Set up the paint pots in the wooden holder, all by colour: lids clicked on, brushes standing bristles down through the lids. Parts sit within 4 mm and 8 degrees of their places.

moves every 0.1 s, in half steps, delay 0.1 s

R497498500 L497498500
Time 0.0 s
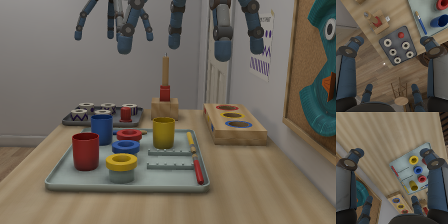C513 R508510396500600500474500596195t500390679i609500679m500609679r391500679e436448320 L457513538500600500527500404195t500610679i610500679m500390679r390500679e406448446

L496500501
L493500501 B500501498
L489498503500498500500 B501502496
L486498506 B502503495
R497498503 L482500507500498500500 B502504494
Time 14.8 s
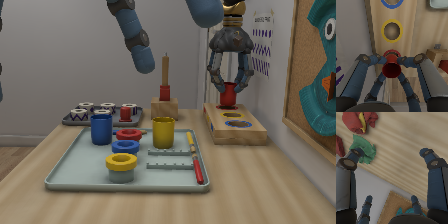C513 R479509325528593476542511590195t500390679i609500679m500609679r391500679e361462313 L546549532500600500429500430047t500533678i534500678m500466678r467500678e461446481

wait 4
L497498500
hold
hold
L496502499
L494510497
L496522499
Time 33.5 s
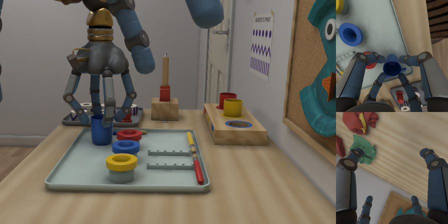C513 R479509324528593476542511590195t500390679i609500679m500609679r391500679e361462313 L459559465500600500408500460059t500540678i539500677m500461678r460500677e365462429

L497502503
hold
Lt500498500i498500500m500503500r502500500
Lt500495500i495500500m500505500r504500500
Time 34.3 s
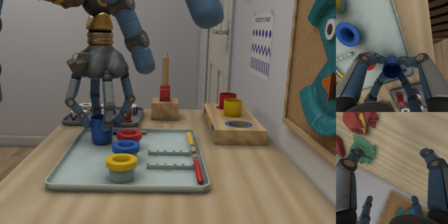C513 R479509324528593476542511590195t500390679i609500679m500609679r391500679e361462313 L459561466500600500408500460051t500535679i536500679m500465679r463500679e365463429

Lt500497499i496500499m500505498r504500499
Lt500494498i491500497m500510496r508500497
Lt500492497i488500495m500512495r511500496
Li490500496
Lr509500496
Lt500493497
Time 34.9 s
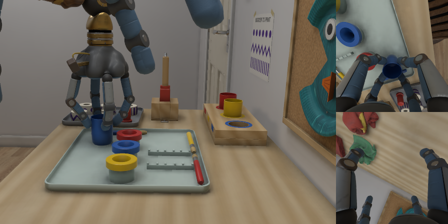C513 R479509324528593476542511590195t500390679i609500679m500609679r391500679e361462313 L459561466500600500408500460047t500534679i533500678m500467678r466500678e365463429

hold
L499494501
L499472501500498500500
L503450503500494500500
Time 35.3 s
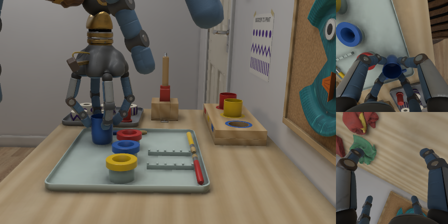C513 R479509324528593476542511590195t500390679i609500679m500609679r391500679e361462313 L459560466500600500408500460047t500533678i533500678m500467678r466500678e365463429

L521436507500490500500e523492489
L548434511500488500500
L574458516500488500500
L591486522499490501500
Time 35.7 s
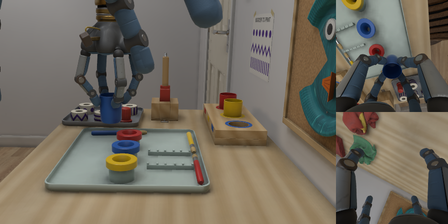C513 R479509324528593476542511590195t500390679i609500679m500609679r391500679e361462313 L466546467501600500412500453047t500533678i533500678m500467678r466500678e369461426

L599500525500490500500
L598500523499490499500
L596498522499490499500
L596498522500490497500
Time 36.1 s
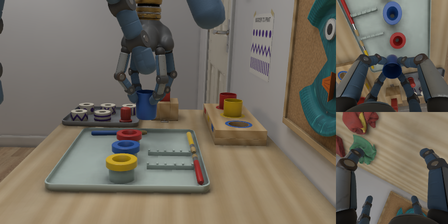C513 R480509324528593476542511590195t500390679i609500679m500609679r391500679e361462313 L488546472499600500416499446047t500533678i533500678m500467678r466500678e391463430

L598500520500490497500
L599500522500490497500
L599500522499490496500e601470523
L599498522499490496500
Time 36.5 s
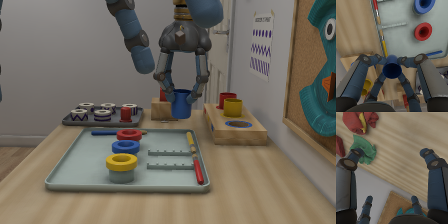C513 R479509324528593476542511590195t500390679i609500679m500609679r391500679e361462313 L510546476498600500420499440047t500533678i533500678m500467678r466500678e414460436

L598498520500488497500
L598498520500490497500
L598500520499490496500
L592502518499490496500
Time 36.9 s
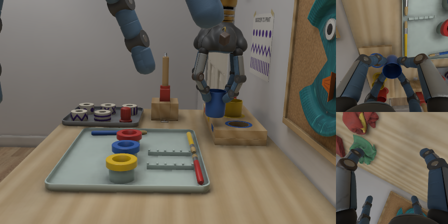C513 R479509324528593476542511590195t500390679i609500679m500609679r391500679e361462313 L532546481498600500426499433047t500533678i533500678m500467678r466500678e436452444

L569510512
L541518507499496496500
L517514503
hold
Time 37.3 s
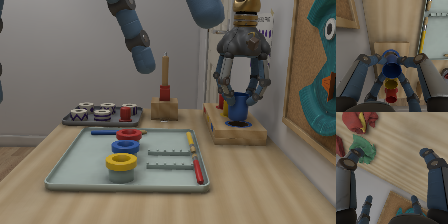C513 R479509324528593476542511590195t500390679i609500679m500609679r391500679e361462313 L546549484499600500429499430047t500533678i533500678m500467678r466500678e450446456

L499498499500500497500
hold
hold
hold
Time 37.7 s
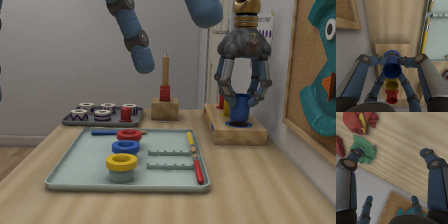C513 R479509324528593476542511590195t500390679i609500679m500609679r391500679e361462313 L546549483500600500429500430047t500533678i533500678m500467678r466500678e450446456

hold
L497498503
hold
hold
L499504501e510492507
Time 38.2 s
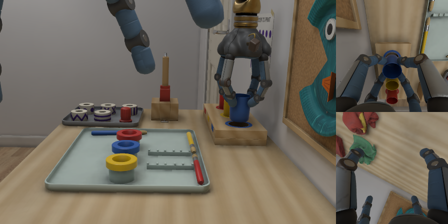C513 R479509324528593476542511590195t500390679i609500679m500609679r391500679e361462313 L546549484500600500429500430047t500533678i533500678m500467678r466500678e450446456

L499512501
L497522500
L497526503
L497516503
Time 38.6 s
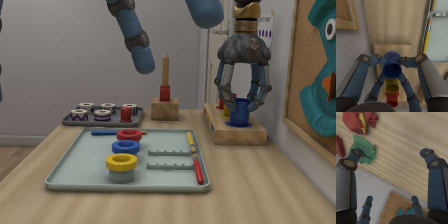C513 R479509324528593476542511590195t500390679i609500679m500609679r391500679e361462313 L546553483500600500429500430047t500533678i533500678m500467678r466500678e451446457

L496504501
hold
hold
hold
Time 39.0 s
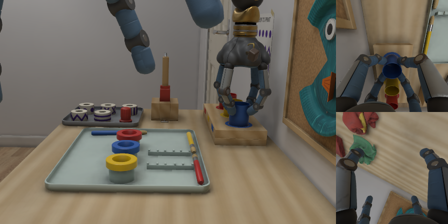C513 R479509324528593476542511590195t500390679i609500679m500609679r391500679e361462313 L546555483500600500429500430047t500533678i533500678m500467678r466500678e451447458

hold
L499506501
L499512501
L499512504
L499510504t500494497i493501497m500507497r506500498
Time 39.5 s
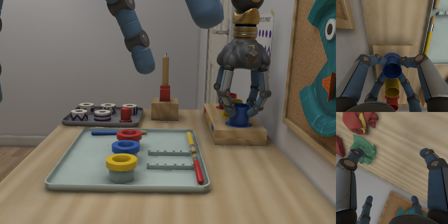C513 R479509324528593476542511590195t500390679i609500679m500609679r391500679e361462313 L546556483500600500429500430047t500533678i533500678m500467678r466500678e452447459

Lt500498499i498500499m500503499r502500499
Lt500501500i501500500m500499500r499500500
L497500500t500501500i501500500m500499500r499500500
Lt500502500i502500500m500498500r498500500
Lt500503500i502500500m500498500r498500500
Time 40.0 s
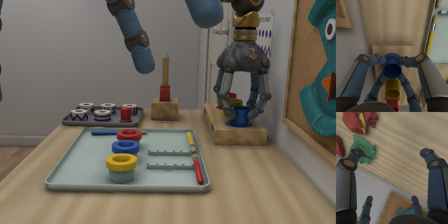C513 R479509324528593476542511590195t500390679i609500679m500609679r391500679e361462313 L546558484500600500429500430050t500535678i535500678m500465679r465500678e452447461

Lt500506500i505500500m500494500r494500500
Li505500500r495500500
Li504500500
hold
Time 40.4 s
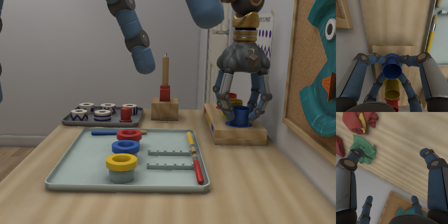C513 R479509324528593476542511590195t500390679i609500679m500609679r391500679e361462313 L546558483500600500429500430060t500540678i539500678m500460679r460500678e452447461

Li502500500m500499500r499500500
Lr499500500
Lr500500501
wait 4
L496498501
hold
L497498503
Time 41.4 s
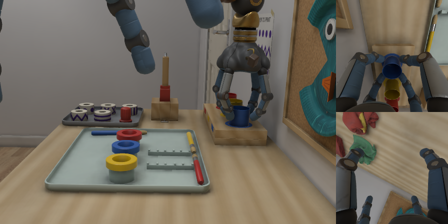C513 R479509324528593476542511590195t500390679i609500679m500609679r391500679e361462313 L546558483500600500429500430063t500541678i542500678m500459679r459500679e452447460

hold
hold
L492474500t500504500i503500500m500497500r496500500
L483450497t500508500i507500500m500493500r493500500
L460442486e463500441
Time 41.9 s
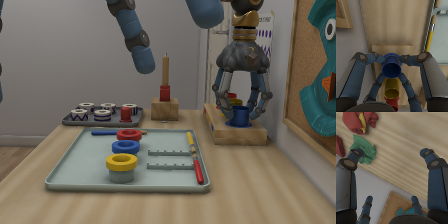C513 R479509324528593476542511590195t500390679i609500679m500609679r391500679e361462313 L545556483500600500429500430065t500542678i543500678m500458679r458500679e451447458

L433448476r496500500e441510428
L416468468e425520434
L406488467e418526447
L404500467e416526454
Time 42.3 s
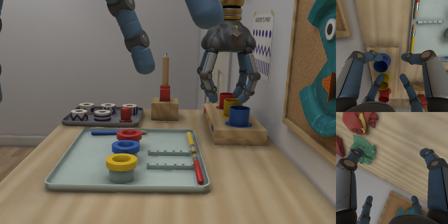C513 R479509324528593476542511590195t500390679i609500679m500609679r391500679e361462313 L533545478501600499429500430078t500549678i549500678m500452679r452500679e437450443

L404502467e415524458
L404502467e413520465
L405500465e413516468
L405502465e414512471
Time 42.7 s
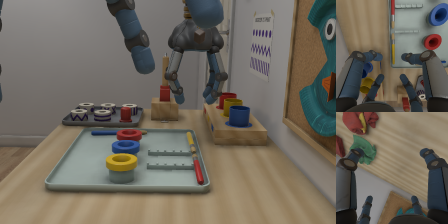C513 R479509324528593476542511590195t500390679i609500679m500609679r391500679e361462313 L512545470501600499429501430078t500549678i549500678m500452679r452500679e415456433

L405502465e414508471
L405502465e414502474
L406506467e415498478
L416514471e426496484
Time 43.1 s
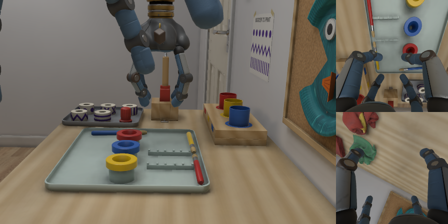C513 R479509324528593476542511590195t500390679i609500679m500609679r391500679e361462313 L492545462502600500429501430078t500549678i549500678m500452679r451500679e394458426

L432524478
L456532485
L477534495
L492520500501500501500
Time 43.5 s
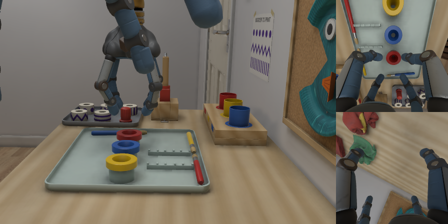C513 R479509324528593476542511590195t500390679i609500679m500609679r391500679e361462313 L477550456501600500429500430078t500549678i549500678m500452679r451500679e380458424

hold
L499498501
hold
hold
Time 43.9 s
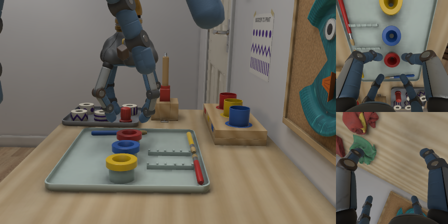C513 R479509324528593476542511590195t500390679i609500679m500609679r391500679e361462313 L476553456500600500429501430078t500549678i549500678m500452679r451500679e379459424

hold
hold
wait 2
L499520501t500498500i498500500m500502500r503500500
L499540501t500496500i496500500m500504500r504500500
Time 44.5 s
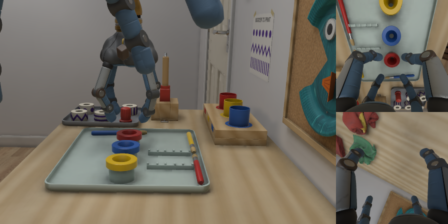C513 R479509324528593476542511590195t500390679i609500679m500609679r391500679e361462313 L476553456500600500429501430078t500549678i549500678m500452679r452500679e379459424

L499544504499500501500t500499500i499500500m500501500r502500499
L500538503t500496499i493500498m500508498r508500497
L499530501t500500501i500501500m500501500r501500500
L499520501t500496499i494500499m500506498r507500499
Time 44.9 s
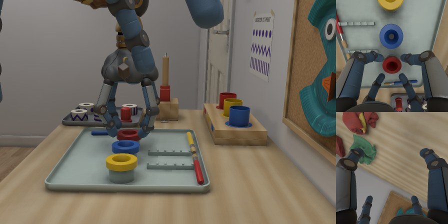C513 R479509324528593476542511590195t500390679i609500679m500609679r391500679e361462313 L476563456499600500429500430068t500545678i544500678m500457678r458500677e381461427

L497510503t500500501i501500501m500498501r497500501
Li501500501r497500501
hold
L499498501t500497500i499500501m500501501r502500501
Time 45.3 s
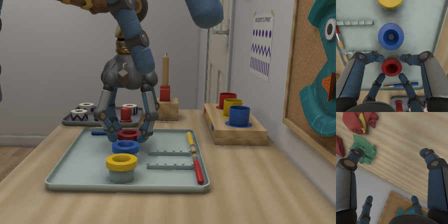C513 R479509324528593476542511590195t500390679i609500679m500609679r391500679e361462313 L476565456500600500429500430069t500545679i544500678m500456679r456500679e381462428

Lt500494499i493500500m500504500r504500500
Lt500494500i495500500m500505500r505500500
Lt500495500i495500500m500505500r505500500
Lt500496500i495500500m500505500r505500500
Lt500499499i499500499m500502499r502500499
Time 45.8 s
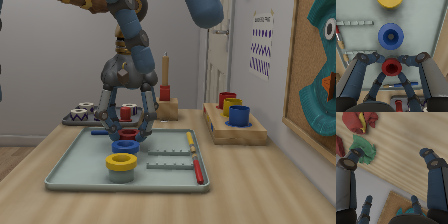C513 R479509324528593476542511590195t500390679i609500679m500609679r391500679e361462313 L476565456500600500429500430058t500538679i539500679m500461679r461500679e381462428

Lt500495498i493500497m500508497r508500497
Lt500490496i486500494m500514494r514500494
Lt500488495i483500493m500518493r518500493
Lr517500493
hold
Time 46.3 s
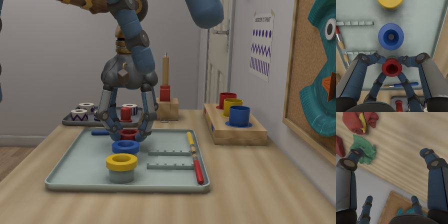C513 R479509324528593476542511590195t500390679i609500679m500609679r391500679e361462313 L476565456500600500429500430055t500537678i537500678m500462678r463500678e381462428

hold
L499472501
L501442504
L510422513
L523420528
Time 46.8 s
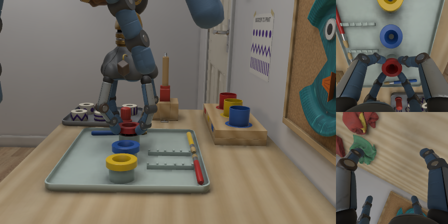C513 R479509324528593476542511590195t500390679i609500679m500609679r391500679e361462313 L476558456500600500429500430055t500537678i537500678m500462678r463500678e380460426

L544444549
L563472570
L571490581500500500500
L571496581
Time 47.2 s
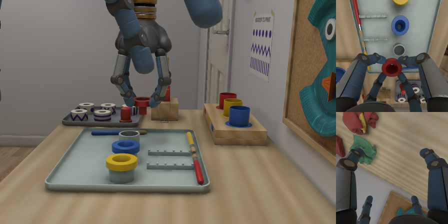C513 R479509324528593476542511590195t500390679i609500679m500609679r391500679e361462313 L485546466500600500429500430055t500537678i537500678m500462678r463500678e390460427

L570494580
L568494579
L568494579e588496542
L570494577e588490542
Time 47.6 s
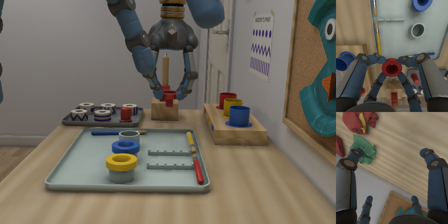C513 R479509324528593476542511590195t500390679i609500679m500609679r391500679e361462313 L502545483499600500429499430055t500537678i537500678m500462678r463500678e410462437

L571494579e587486549
L571494579e585482553
L571494579e585478556
L571494579e584476560
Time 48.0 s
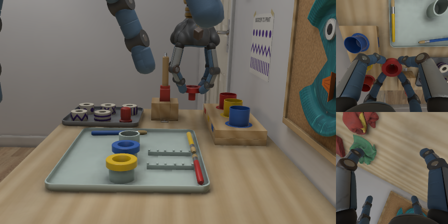C513 R479509324528593476542511590195t500390679i609500679m500609679r391500679e361462313 L517544500499600500429499430055t500537678i537500678m500462678r463500678e429459448

L571492579e581472566
L570494577e578468572
L571494576e576464577
L568496573e570462583
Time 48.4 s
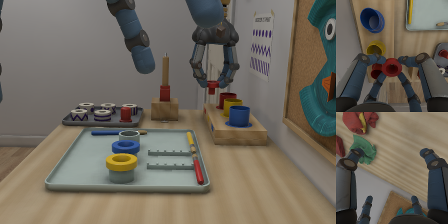C513 R479509324528593476542511590195t500390679i609500679m500609679r391500679e361462313 L533543518499600500429499430055t500537678i537500678m500462678r463500678e448453463

L554504559e554468573
L538510541
L520506520
hold
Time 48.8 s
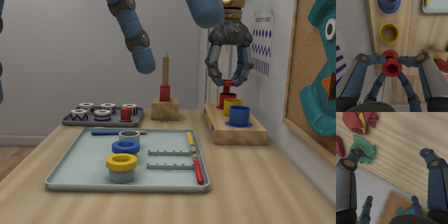C513 R479509325528593475542511590195t500390679i609500679m500609679r391500679e361462313 L545545531499600500429499430055t500537678i537500678m500462678r463500678e460446479

Li484501494r517499493
hold
hold
hold
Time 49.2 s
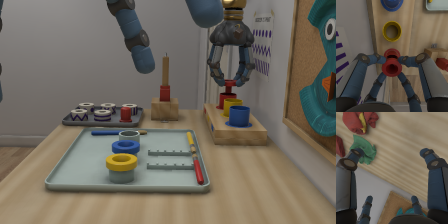C513 R479509324528593476542511590195t500390679i609500679m500609679r391500679e361462313 L546545532500600500429500430055t500537678i537500678m500462678r463500678e460446480

hold
L499500499
L499500499
hold
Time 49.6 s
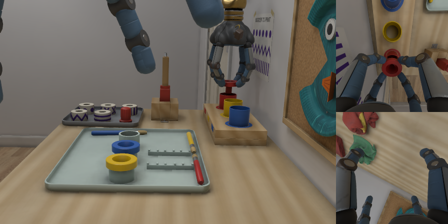C513 R479509325528593476542511590195t500390679i609500679m500609679r391500679e361462313 L546545531500600500429500430055t500537678i537500678m500462678r463500678e460446480

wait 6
L496496501
hold
hold
hold
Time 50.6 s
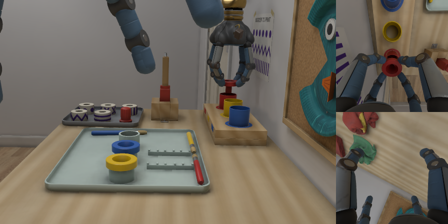C513 R479509324528593476542511590195t500390679i609500679m500609679r391500679e361462313 L546545532500600500429500430055t500537678i537500678m500462678r463500678e460446479

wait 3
L497510500
L496522499
L496530499
L497532500
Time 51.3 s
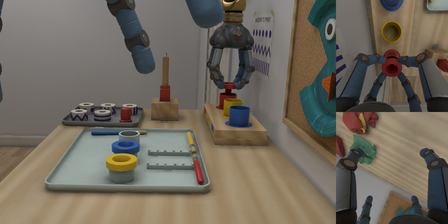C513 R479509324528593476542511590195t500390679i609500679m500609679r391500679e361462313 L546547531500600500429500430055t500537678i537500678m500462678r463500678e460447481

L499530501
L499526501
L497516500
hold
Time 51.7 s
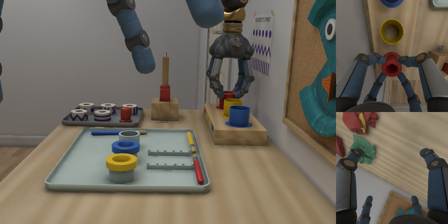C513 R479509325528593476542511590195t500390679i609500679m500609679r391500679e361462313 L546554531500600500429500430055t500537678i537500678m500462678r463500678e460448485

hold
hold
L497514500t500486494i480500491m500521490r521499490
L496522501t500476488i466500482m500535481r535499481
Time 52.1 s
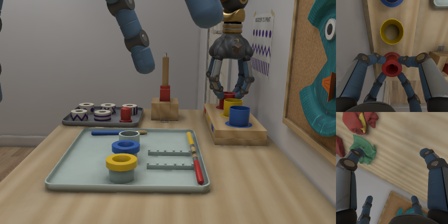C513 R479509324528593476542511590195t500390679i609500679m500609679r391500679e361462313 L546555531500600500429500430054t500537678i537500678m500463678r463500678e460448485

L496530501t500469482i457500473m500543473r544500473
L496534501
L496534501t500469483i457500474m500543474
L496530501
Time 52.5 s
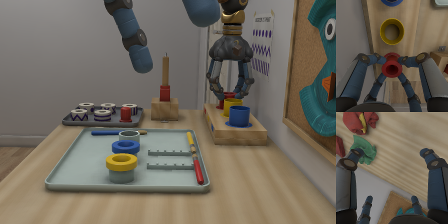C513 R479509324528593476542511590195t500390679i609500679m500609679r391500679e361462313 L546556531500600500429500430052t500536677i535500677m500464677r463500677e460447487

L496516501
L494500500
L494488500
L494480500
